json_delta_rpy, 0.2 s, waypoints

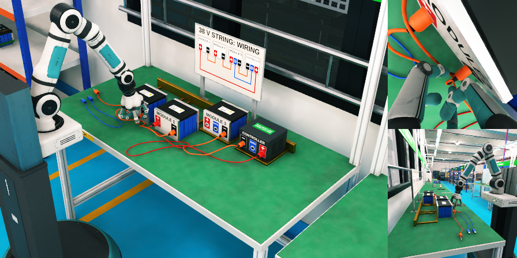R 509 -40 50, 23 0 -97, -1 -100 0, 34, tips 0 -23 144, -17 8 93, 15 22 146, -15 20 146, -26 -8 108. Base. Camera -843 -1760 1394, 60 59 -54, 71 -71 1

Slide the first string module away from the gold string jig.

{"arm": {"position": {"x": -14.1, "y": 0.0, "z": 30.0}, "grip": 0.22, "thumb": {"thumb_x": 0.0, "thumb_y": 0.5, "thumb_z": -0.2}, "index": {"index_x": 0.1, "index_y": 0.0, "index_z": 0.1}, "middle": {"middle_x": -0.4, "middle_y": -0.2, "middle_z": -0.2}, "ring": {"ring_x": -1.0, "ring_y": 0.6, "ring_z": 0.6}, "little": {"little_x": -0.7, "little_y": 0.0, "little_z": 0.3}}, "base": {"forward": 0.0, "left": -0.3, "turn_left": 0.0}}
